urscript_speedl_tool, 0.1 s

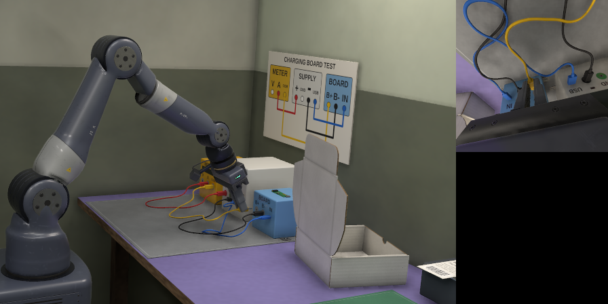R 64 497 1818, 39 90 20, -46 0 89, 11. Base. Camera 1369, 1 19 98, 100 -6 0

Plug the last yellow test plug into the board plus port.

speedl(in_tool([-0.036, 0.004, 0.025, 0.00, 0.00, 0.00]), a=5)
rq_move(255)
set_base([0.000, 0.000, 0.00])
